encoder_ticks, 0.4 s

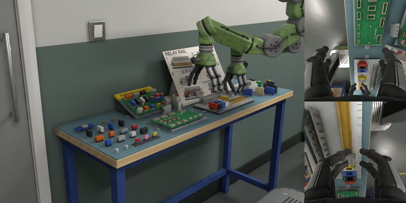R joints -65 19 23 59 134 128 20, 293 255 83, -1 -1 -100, -100 2 0, 22, tips 18 -19 146, 18 19 146, -18 19 146, -18 -26 146. L joints 58 -24 72 65 119 149 -121, 279 519 163, 0 0 -100, 100 -4 0, 126, tips 18 74 147, 18 -74 147, -18 -74 147, -18 74 147. Torso joints 832. Base. Camera -640 1706 545, 69 -66 -29, -69 -73 -1
1310,2265,2314,2720,3576,3504,2277,22,18,-19,146,18,19,146,-18,19,146,-18,-26,146,2711,1773,2869,2789,3407,3738,667,126,18,74,147,18,-74,147,-18,-74,147,-18,74,147,832,0,0,2048

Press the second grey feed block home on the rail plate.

1315,2273,2309,2714,3580,3497,2275,27,18,-21,146,18,21,146,-18,22,146,-18,-21,147,2710,1773,2869,2789,3407,3738,667,126,18,74,147,18,-74,147,-18,-74,147,-18,74,147,832,0,0,2048
